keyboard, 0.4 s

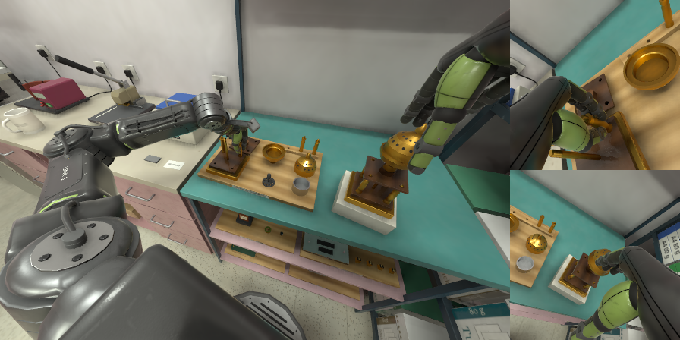R 211 130 186, 0 100 0, 50 0 87, 96, tips 15 -12 123, 21 106 124, 4 106 125, -13 107 122, -28 104 102. L -52 377 469, 1 100 6, -35 6 -94, 7, tips 14 -34 125, 25 -54 126, 6 -58 125, -10 -43 56, -22 -42 51. Camera 1326, 0 72 69, 100 0 0

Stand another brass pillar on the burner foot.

L> r34 e1 z26 thumb 0 12 -1 index -1 -16 -1 middle 0 -13 0 ring 0 2 4 little 0 1 4
